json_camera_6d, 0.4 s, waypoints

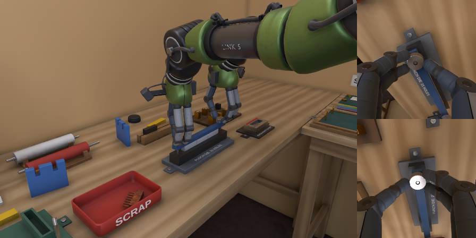R 120 -9 793, 0 93 37, 70 26 -66, 19, tips 0 -19 146, 12 17 147, -12 18 147. L -1 41 666, 0 93 37, -31 -35 88, 19, tips 0 19 145, 12 -18 147, -12 -17 147. Base. Camera 368, 0 -93 -37
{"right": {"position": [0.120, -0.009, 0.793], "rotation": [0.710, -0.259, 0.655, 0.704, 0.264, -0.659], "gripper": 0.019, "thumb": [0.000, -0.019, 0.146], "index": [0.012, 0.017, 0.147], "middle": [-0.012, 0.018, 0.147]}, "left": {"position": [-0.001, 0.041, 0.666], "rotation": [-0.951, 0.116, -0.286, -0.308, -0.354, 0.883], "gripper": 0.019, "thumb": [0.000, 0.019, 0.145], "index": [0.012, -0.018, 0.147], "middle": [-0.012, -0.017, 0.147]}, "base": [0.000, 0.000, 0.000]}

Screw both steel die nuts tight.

{"right": {"position": [0.121, -0.009, 0.794], "rotation": [0.999, -0.015, 0.050, 0.052, 0.366, -0.929], "gripper": 0.002, "thumb": [0.000, -0.007, 0.141], "index": [0.012, 0.008, 0.143], "middle": [-0.012, 0.007, 0.143]}, "left": {"position": [0.000, 0.041, 0.665], "rotation": [-0.935, -0.132, 0.329, 0.354, -0.343, 0.870], "gripper": 0.002, "thumb": [0.000, 0.007, 0.140], "index": [0.012, -0.008, 0.143], "middle": [-0.012, -0.008, 0.143]}, "base": [0.000, 0.000, 0.000]}
